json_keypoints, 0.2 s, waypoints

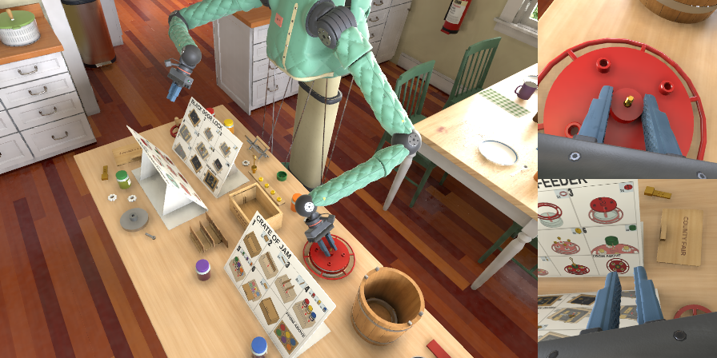R 686 -99 1110, 63 14 -76, 22 -98 0, 15. L 446 794 837, -12 74 -66, 99 16 0, 31. Base. Camera 1124 1255 2053, -41 -55 -73, -83 56 5
{"right": {"points": [610.4, -116.3, 1201.5, 682.5, -81.8, 1110.3, 690.3, -116.4, 1110.2]}, "left": {"points": [460.8, 705.3, 916.4, 471.5, 798.1, 836.9, 421.4, 789.9, 836.8]}, "base": [0.0, 0.0, 0.000]}

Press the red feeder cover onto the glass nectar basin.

{"right": {"points": [610.4, -116.2, 1202.0, 682.6, -81.6, 1110.9, 690.4, -116.2, 1110.8]}, "left": {"points": [459.8, 706.3, 919.7, 456.5, 795.5, 838.8, 436.4, 792.5, 838.9]}}
